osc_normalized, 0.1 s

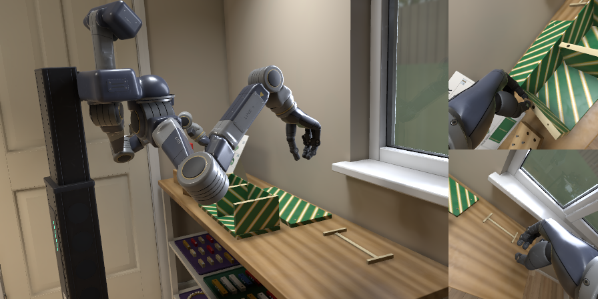R 404 -450 1092, 0 1 -100, 99 -17 0, 14, tips 15 32 125, 23 61 126, 6 61 126, -10 40 66, -22 39 60. L 512 187 929, 1 1 -100, -87 50 -1, 0, tips 16 -38 124, 16 -56 126, 6 -45 62, -10 -43 56, -22 -41 51. Base. Camera -341 -1223 1330, 53 83 -20, 83 -55 -6

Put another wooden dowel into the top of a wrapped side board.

[-0.004, 0.003, 0.003, 0.000, 0.000, 0.000, 0.70, 0.000, 0.000, 0.000, 0.000, 0.000, 0.000, 0.000, 0.000, 0.000, 0.000, 0.000, 0.000, 0.000, 0.000, 0.000, -0.008, 0.009, -0.014, 0.000, 0.000, 0.000, 1.00, 0.000, 0.000, 0.000, 0.000, 0.000, 0.000, 0.000, 0.000, 0.000, 0.000, 0.000, 0.000, 0.000, 0.000, 0.000, 0.000, 0.000, 0.000]
